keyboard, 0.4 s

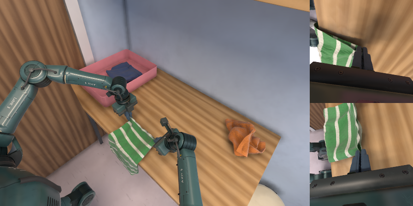R 22 653 390, -42 76 49, 69 -7 72, 2. L -119 660 528, 12 99 -2, 69 -7 72, 3. Base. Camera 1475, 1 72 69, 100 -2 0

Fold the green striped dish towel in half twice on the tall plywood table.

R> d28 w29 i2 l2 x1 L> d28 f1 w30 i2 l2 x3
